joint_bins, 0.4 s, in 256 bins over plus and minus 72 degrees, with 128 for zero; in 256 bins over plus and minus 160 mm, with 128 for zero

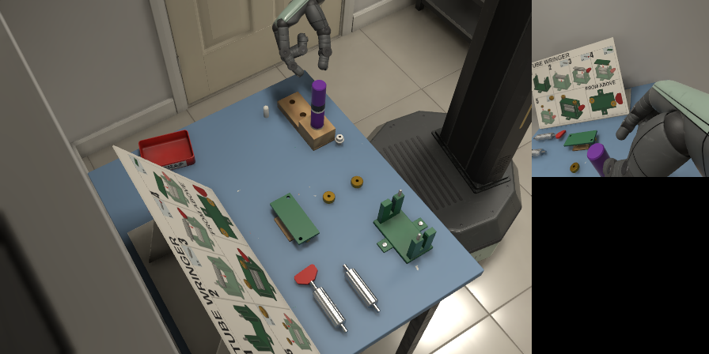R joints 14 -5 109 52 -71 4, 540 105 178, 3 79 -61, 100 -4 0, 17, tips 20 31 148, 20 82 149, 8 52 89, -13 48 79. Torso joints 832. Base. Camera 900 868 1036, -17 -53 -83, -93 37 -4

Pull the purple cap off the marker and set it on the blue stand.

121 126 124 127 137 127 52 128 128 128 128 127 128 129 128 128 128 127 128 128 128 128 128
